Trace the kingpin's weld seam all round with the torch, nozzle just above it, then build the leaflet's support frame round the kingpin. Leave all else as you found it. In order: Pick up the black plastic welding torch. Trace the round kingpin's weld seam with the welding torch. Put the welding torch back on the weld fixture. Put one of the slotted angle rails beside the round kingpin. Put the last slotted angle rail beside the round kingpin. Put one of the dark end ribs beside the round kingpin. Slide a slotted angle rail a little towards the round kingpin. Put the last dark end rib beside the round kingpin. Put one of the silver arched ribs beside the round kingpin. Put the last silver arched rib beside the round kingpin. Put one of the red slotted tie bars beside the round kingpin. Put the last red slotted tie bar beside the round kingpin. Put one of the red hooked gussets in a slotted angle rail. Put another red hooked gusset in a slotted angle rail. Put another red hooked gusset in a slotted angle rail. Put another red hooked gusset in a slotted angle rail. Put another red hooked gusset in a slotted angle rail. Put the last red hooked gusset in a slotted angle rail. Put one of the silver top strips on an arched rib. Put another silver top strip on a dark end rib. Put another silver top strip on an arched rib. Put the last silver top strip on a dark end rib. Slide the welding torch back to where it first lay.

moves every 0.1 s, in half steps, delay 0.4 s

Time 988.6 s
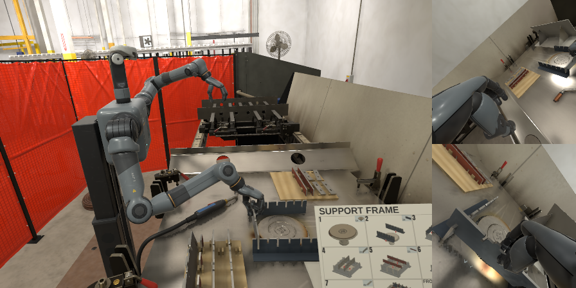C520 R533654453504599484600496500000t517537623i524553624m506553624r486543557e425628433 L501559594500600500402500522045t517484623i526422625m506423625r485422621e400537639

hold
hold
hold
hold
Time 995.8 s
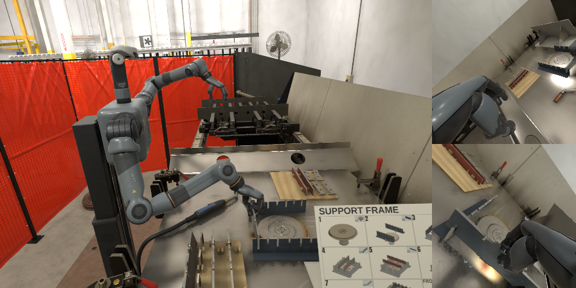C520 R532653452504599484600496500000t517537623i524554624m506553624r486543557e425629433 L501559594500600500402500522045t517484623i526422625m506423625r485422621e400537639

hold
hold
hold
hold
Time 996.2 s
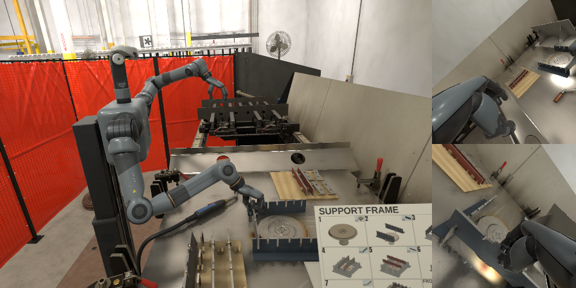C520 R533653452504599484600496500000t517537623i524554624m506553624r486543557e425628433 L501559594500600500402500522045t517484623i526422625m506423625r485422621e400537639

hold
hold
hold
hold
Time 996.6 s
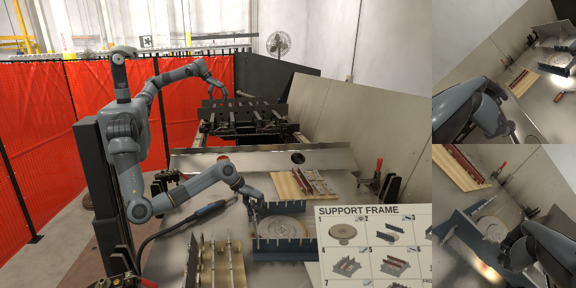C520 R533653452504599484600496500000t517537623i524554624m506553624r486543557e425628433 L501559594500600500402500522045t517484623i526422625m506423625r485422621e400537639

hold
hold
hold
hold
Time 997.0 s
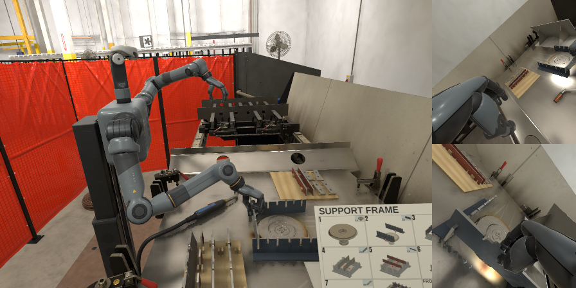C520 R533653452504599484600496500000t517537623i524554624m506553624r486543557e425628433 L501559594500600500402500522045t517484623i526422625m506423625r485422621e400537639

hold
hold
hold
hold
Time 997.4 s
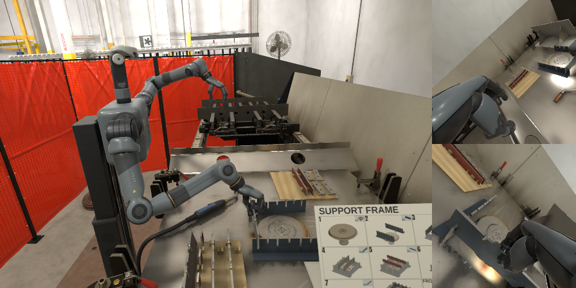C520 R533653452504599484600496500000t517537623i524554624m506553624r486543557e425628433 L501559594500600500402500522045t517484623i526422625m506423625r485422621e400537639

hold
hold
hold
Rt504527487m500487493
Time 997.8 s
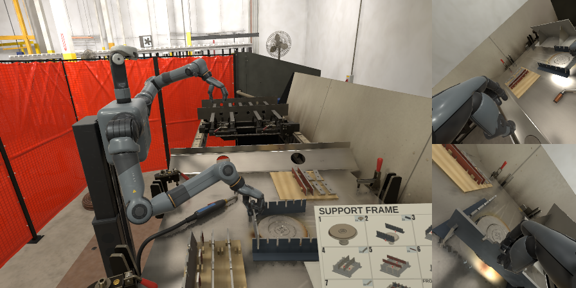C520 R533653452504599484600496500000t517537623i524554624m506553624r486543557e425628433 L501559594500600500402500522045t517484623i526422625m506423625r485422621e400537639

hold
hold
hold
hold
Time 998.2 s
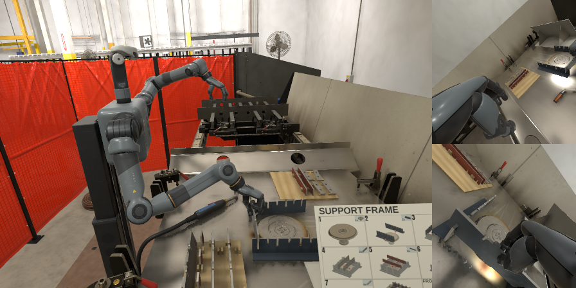C520 R533653452504599484600496500000t517537623i524554624m506553624r486543557e425628433 L501559594500600500402500522045t517484623i526422625m506423625r485422621e400537639

hold
hold
hold
hold
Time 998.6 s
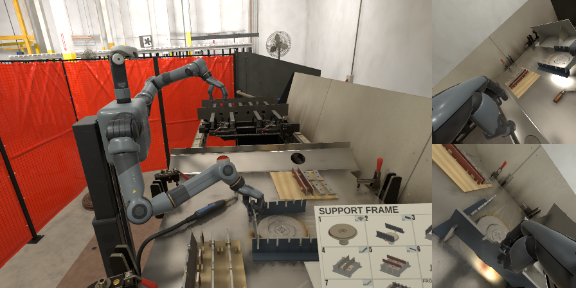C520 R533653452504599484600496500000t517537623i524554624m506554624r486543557e425628433 L501559594500600500402500522045t517484623i526422625m506423625r485422621e400537639

hold
hold
hold
hold
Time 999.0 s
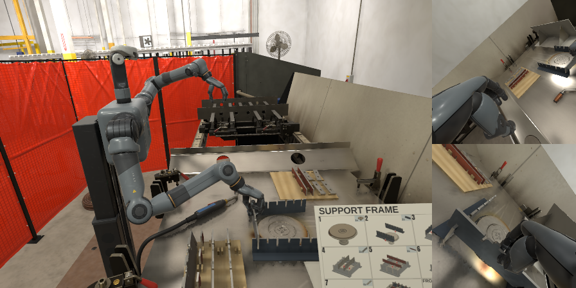C520 R533653452504599484600496500000t517537623i524554624m506554624r486543557e425628433 L501559594500600500402500522045t517484623i526422625m506423625r485422621e400537639

hold
hold
hold
hold
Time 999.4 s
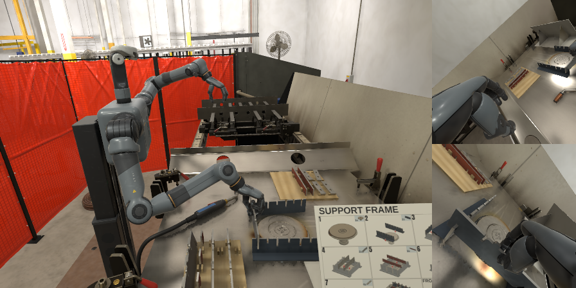C520 R533653452504599484600496500000t517537623i524554624m506554624r486543557e425628433 L501559594500600500402500522045t517484623i526422625m506423625r485422621e400537639

hold
hold
hold
hold
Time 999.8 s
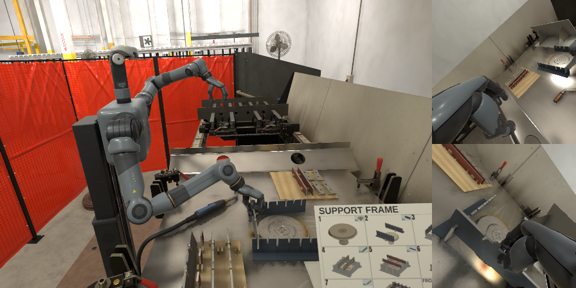C520 R533653452504599484600496500000t517537623i524554624m506554624r486543557e425628433 L501559594500600500402500522045t517484623i526422625m506423625r485422621e400537639

hold
hold
hold
hold
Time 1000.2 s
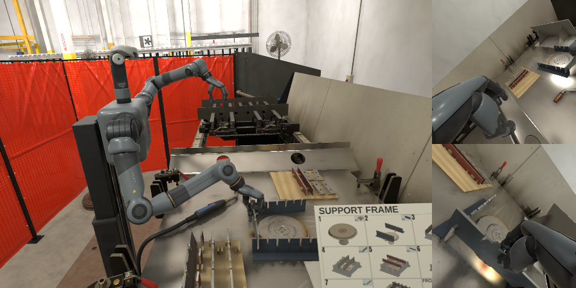C520 R533653452504599484600496500000t517537623i524554624m506554624r486543557e425628433 L501559594500600500402500522045t517484623i526422625m506423625r485422621e400537639

hold
hold
hold
hold
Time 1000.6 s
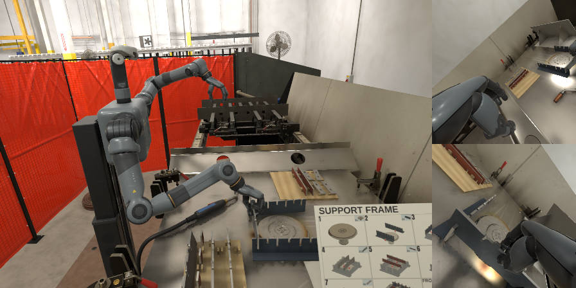C520 R533653452504599484600496500000t517537623i524554624m506554624r486543557e425628433 L501559594500600500402500522045t517484623i526422625m506423625r485422621e400537639

hold
hold
hold
hold
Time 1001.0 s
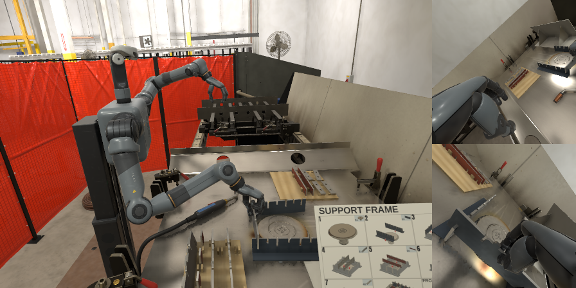C520 R533653452504599484600496500000t517537623i524554624m506554624r486543557e425628433 L501559594500600500402500522045t517484623i526422625m506423625r485422621e400537639

hold
hold
hold
hold
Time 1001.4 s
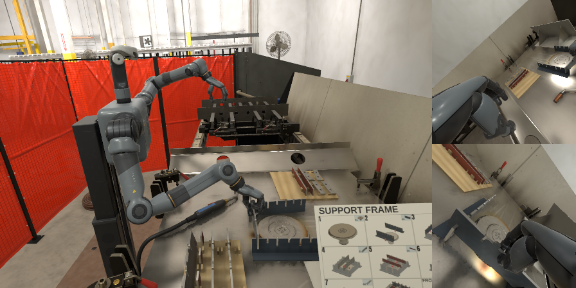C520 R533653452504599484600496500000t517537623i524554624m506554624r486543557e425628433 L501559594500600500402500522045t517484623i526422625m506423625r485422621e400537639

hold
hold
hold
hold
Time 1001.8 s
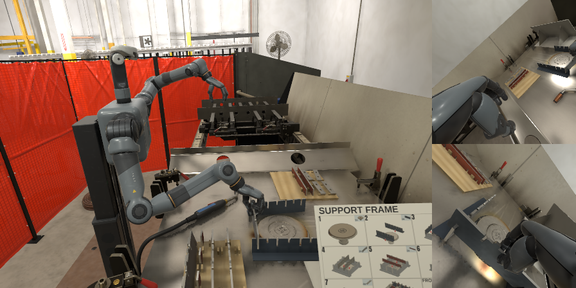C520 R533653452504599484600496500000t517537623i524554624m506554624r486543557e425628433 L501559594500600500402500522045t517484623i526422625m506423625r485422621e400537639

R498492504
hold
R498494507
R498494507
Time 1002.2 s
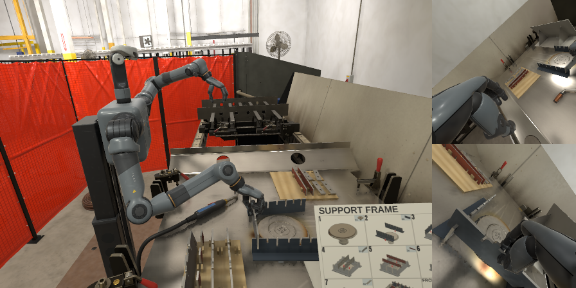C520 R533653452504599484600496500000t517537623i524554624m506554624r486543557e425628433 L501559594500600500402500522045t517484623i526422625m506423625r485422621e400537639

R498494507
R498494507
R498496507
R498498504
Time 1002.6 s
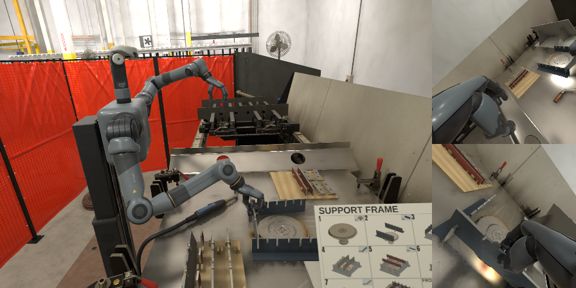C520 R533653453504599484600496500000t517537623i524554624m506554624r486543557e425629433 L501559594500600500402500522045t517484623i526422625m506423625r485422621e400537639

R497498503
R498498501
R498500501
R497500503
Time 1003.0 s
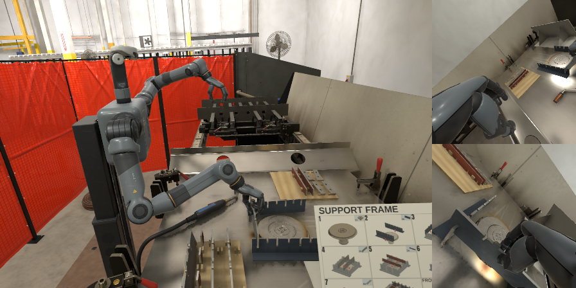C520 R533653454504599484600496500000t517537623i524554624m506554624r486543557e425629433 L501559594500600500402500522045t517484623i526422625m506423625r485422621e400537639

R497500503
hold
hold
R498494501
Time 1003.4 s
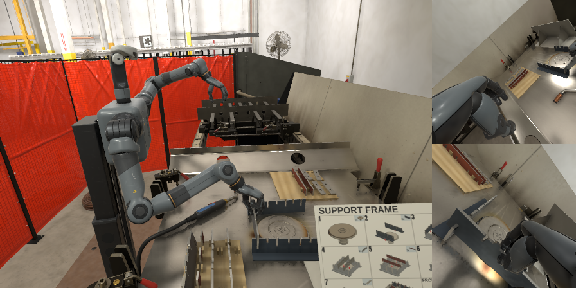C520 R533654454504599484600496500000t516537623i524554624m506554624r486543557e425629434 L501559594500600500402500522045t517484623i526422625m506423625r485422621e400537639

R498490501
R500490500499500498500
hold
R497492500
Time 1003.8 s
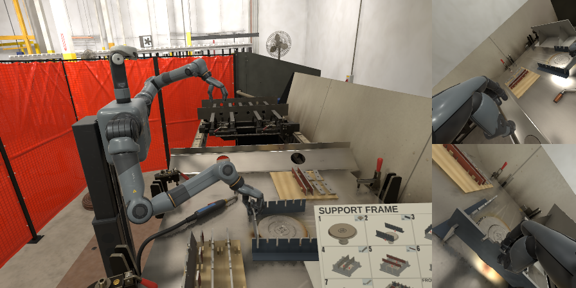C520 R533654454504599484600496500000t516537623i524554624m506554624r486543557e425629434 L501559594500600500402500522045t517484623i526422625m506423625r485422621e399537639

hold
hold
hold
hold
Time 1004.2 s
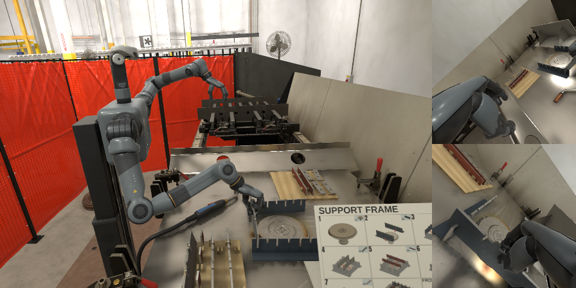C520 R533653454505599484600495500000t517537623i524554624m506554624r486543557e425629434 L501559594500600500402500522045t517484623i526422625m506423625r485422621e399537639

R497494500
hold
hold
hold
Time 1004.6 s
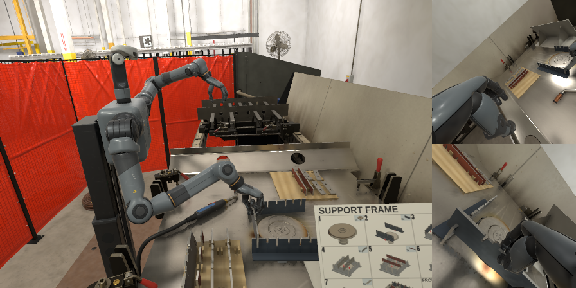C520 R533653454505599484600495500000t517537623i524554624m506554624r486543557e425629434 L501559594500600500402500522045t517484623i526422625m506423625r485422621e399537639

hold
hold
hold
hold
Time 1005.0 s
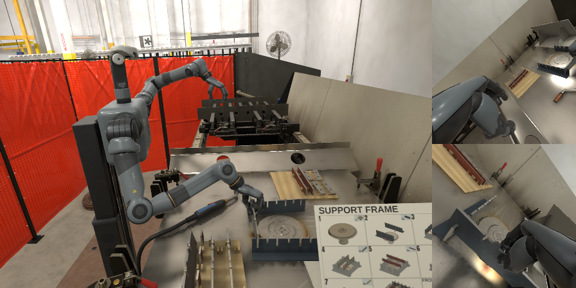C520 R532653454505599484600495500000t517537623i524554624m506554624r486543557e425629433 L501559594500600500402500522045t517484623i526422625m506423625r485422621e400537639

hold
hold
hold
hold
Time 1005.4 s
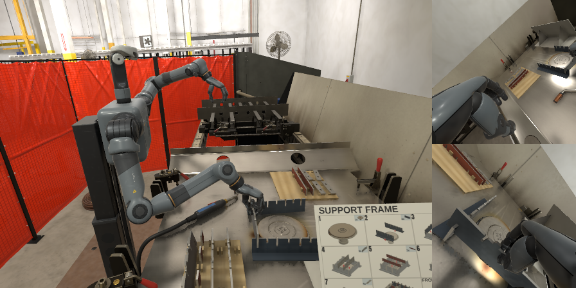C520 R532653454505599484600495500000t517537623i524554624m506554624r486543557e425629433 L501559594500600500402500522045t517484623i526422625m506423625r485422621e400537639

hold
hold
hold
hold
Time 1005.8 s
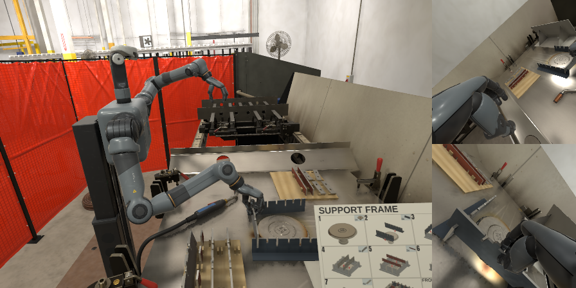C520 R532653454505599484600495500000t517537623i524554624m506554624r486543557e425629433 L501559594500600500402500522045t517484623i526422625m506423625r485422621e400537639

hold
hold
hold
hold
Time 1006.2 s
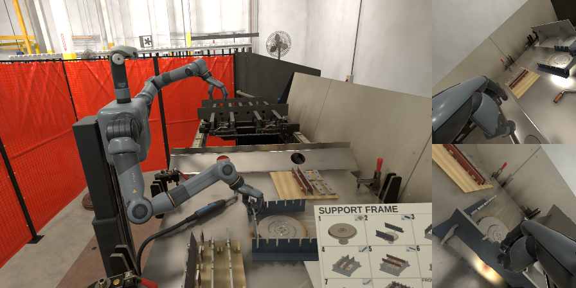C520 R532653454505599484600495500000t517537623i524554624m506554624r486543557e425629433 L501559594500600500402500522045t517484623i526422625m506423625r485422621e400537639

hold
hold
hold
hold
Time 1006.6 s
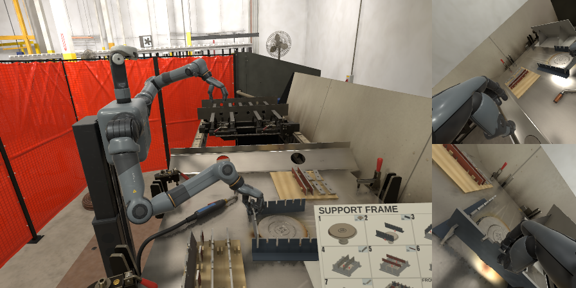C520 R532653454505599484600495500000t517537623i524554624m506554624r486543557e425629433 L501559594500600500402500522045t517484623i526422625m506423625r485422621e400537639

Rt504526488m500486492
hold
hold
hold
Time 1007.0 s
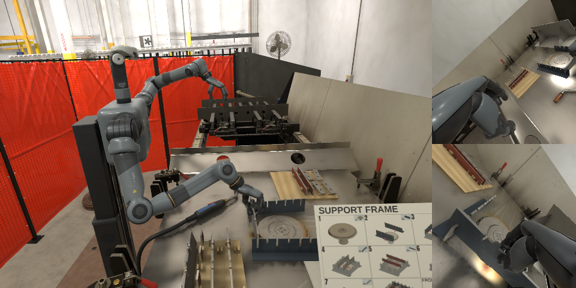C520 R532653454505599484600495500000t517537623i524554624m506554624r486543557e425629433 L501559594500600500402500522045t517484623i526422625m506423625r485422621e400537639

hold
hold
hold
hold
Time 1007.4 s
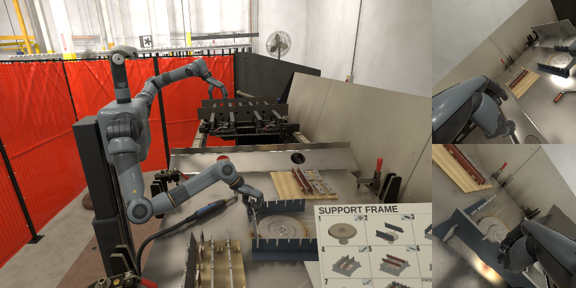C520 R532653454505599484600495500000t517537623i524554624m506554624r486543557e425629433 L501559594500600500402500522045t517484623i526422625m506423625r485422621e400537639

hold
hold
hold
hold
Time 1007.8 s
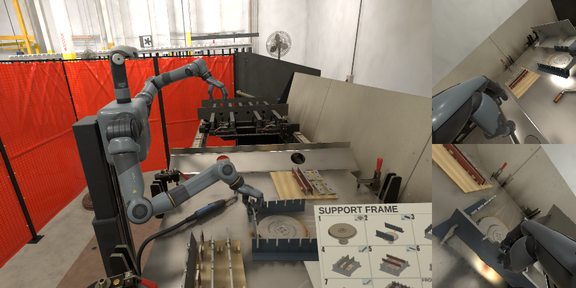C520 R532653454505599484600495500000t517537623i524554624m506554624r486543557e425629433 L501559594500600500402500522045t517484623i526422625m506423625r485422621e400537639

hold
hold
hold
hold
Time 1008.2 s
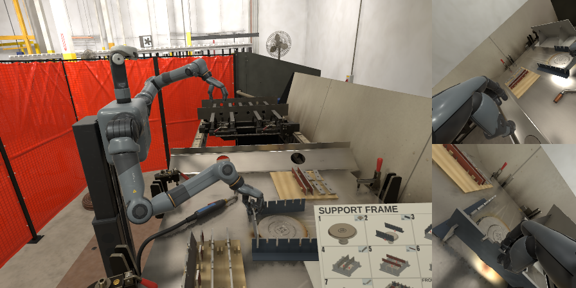C520 R532653454505599484600495500000t517537623i524554624m506554624r486543557e425629433 L501559594500600500402500522045t517484623i526422625m506423625r485422621e400537639

hold
hold
hold
hold
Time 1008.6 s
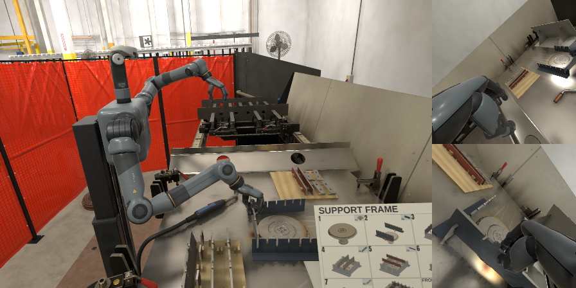C520 R532653454505599484600495500000t517537623i524554624m506554624r486543557e425629433 L501559594500600500402500522045t517484623i526422625m506423625r485422621e400537639

hold
hold
hold
hold
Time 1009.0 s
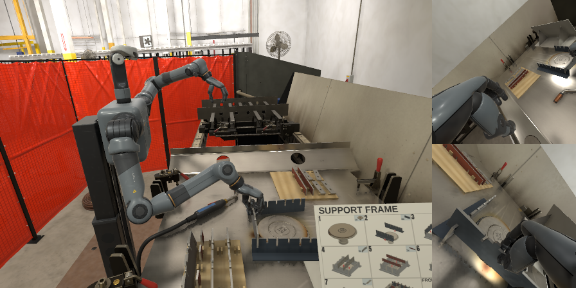C520 R532653454505599484600495500000t517537623i524554624m506554624r486543557e425629433 L501559594500600500402500522045t517484623i526422625m506423625r485422621e400537639

hold
hold
hold
hold
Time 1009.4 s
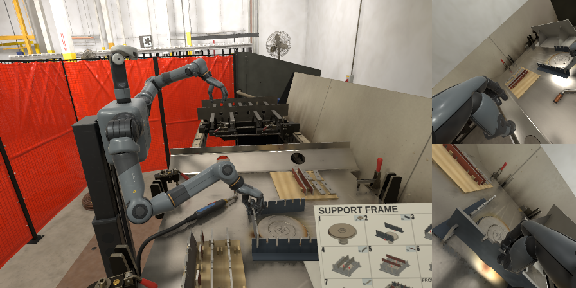C520 R532653454505599484600495500000t517537623i524554624m506554624r486543557e425629433 L501559594500600500402500522045t517484623i526422625m506423625r485422621e400537639

hold
hold
hold
hold
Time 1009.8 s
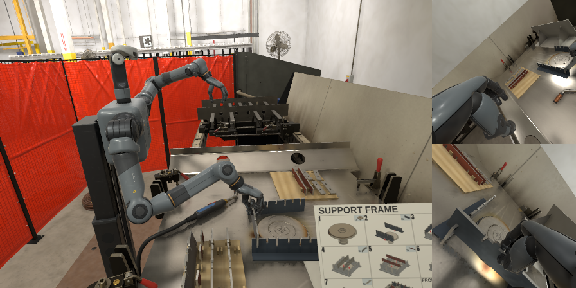C520 R532653454505599484600495500000t517537623i524554624m506554624r486543557e425629433 L501559594500600500402500522045t517484623i526422625m506423625r485422621e400537639

hold
hold
hold
hold
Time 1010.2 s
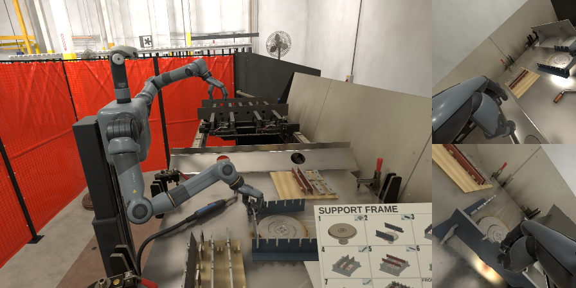C520 R532653454505599484600495500000t517537623i524554624m506554624r486543557e425629433 L501559594500600500402500522045t517484623i526422625m506423625r485422621e400537639

hold
hold
hold
hold
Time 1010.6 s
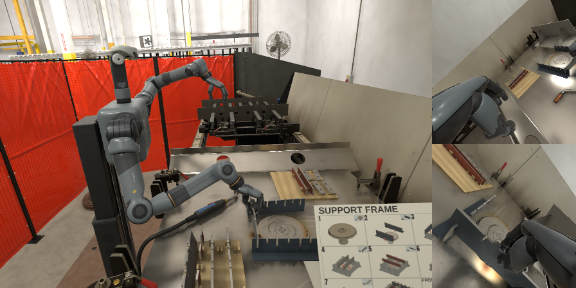C520 R532653454505599484600495500000t517537623i524554624m506554624r486543557e425629433 L501559594500600500402500522045t517484623i526422625m506423625r485422621e400537639

hold
hold
hold
hold
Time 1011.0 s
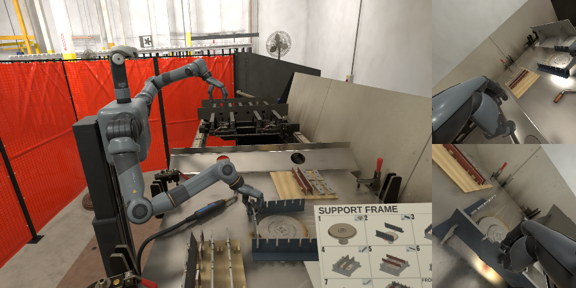C520 R532653454505599484600495500000t517537623i524554624m506554624r486543557e425629433 L501559594500600500402500522045t517484623i526422625m506423625r485422621e400537639

hold
hold
hold
hold
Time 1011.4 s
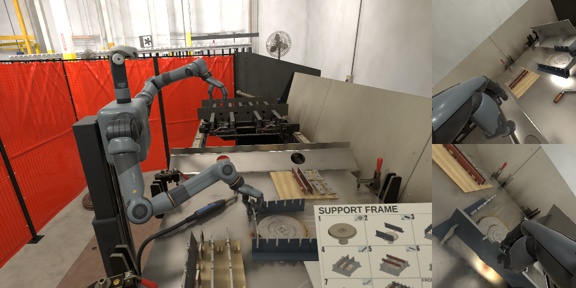C520 R532653454505599484600495500000t517537623i524554624m506554624r486543557e425629433 L501559594500600500402500522045t517484623i526422625m506423625r485422621e400537639

hold
hold
hold
hold
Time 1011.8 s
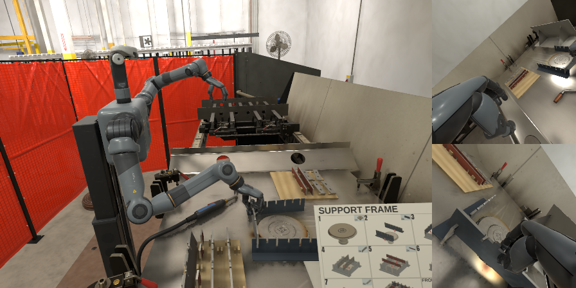C520 R532653454505599484600495500000t517537623i524554624m506554624r486543557e425629433 L501559594500600500402500522045t517484623i526422625m506423625r485422621e400537639

hold
R499494498
R499494496500502500500
R499492496
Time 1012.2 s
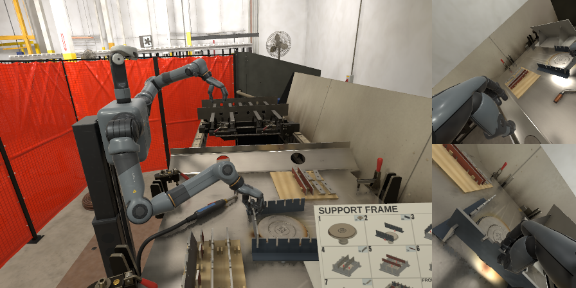C520 R532653454505599484600495500000t517537623i524554624m506554624r486543557e425629433 L501559594500600500402500522045t517484623i526422625m506423625r485422621e400537639

R499492496500504500500
R499492496
R499494496500504500500t503526488m500485491
R499494496
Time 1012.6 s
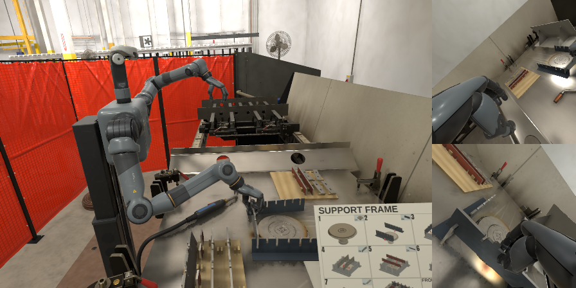C520 R533653454505599484600495500000t517537623i524554624m506554624r486543557e425629433 L501559594500600500402500522045t517484623i526422625m506423625r485422621e400537639

R499496498
R499496498
R498496501
R498496501500502500500
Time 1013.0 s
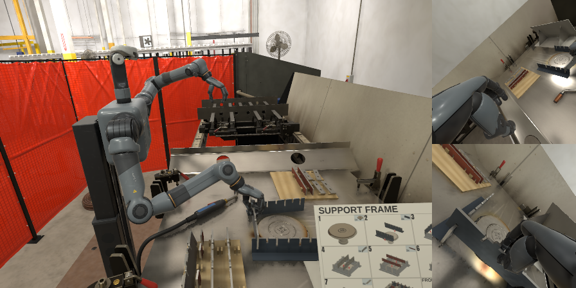C520 R533653453504599484600495497000t517537623i524554624m506554624r486543557e425629434 L501559594500600500402500522045t517484623i526422625m506423625r485422621e399537639

R498496501
R500496500
R501498502499502498500
R500498503
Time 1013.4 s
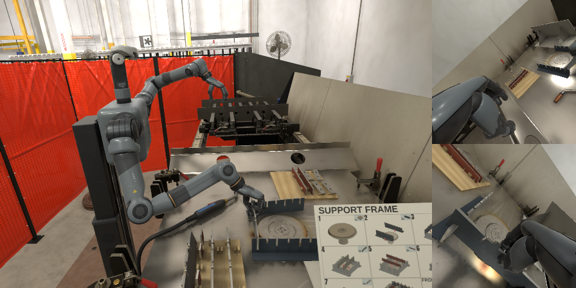C520 R533654452504599484600495497000t516537623i524554624m506554624r486543557e425629434 L501559594500600500402500522045t517484623i526422625m506423625r485422621e400537639

R498498501
R498500501
hold
R500498503
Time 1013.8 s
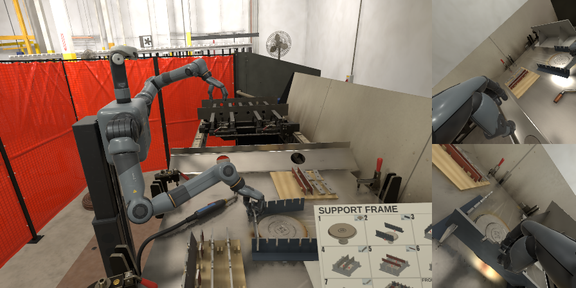C520 R533654452504599484600495495000t516537623i524554624m506554624r486543557e425629434 L501559594500600500402500522045t517484623i526422625m506423625r485422621e400537639

R500496503
hold
hold
hold
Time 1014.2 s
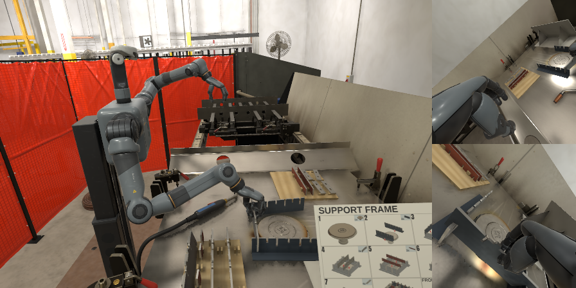C520 R533655452504599484600495495000t516537623i524554624m506554624r486543557e425629434 L501559594500600500402500522045t517484623i526422625m506423625r485422621e400537639

R498494501500500500500
hold
hold
hold
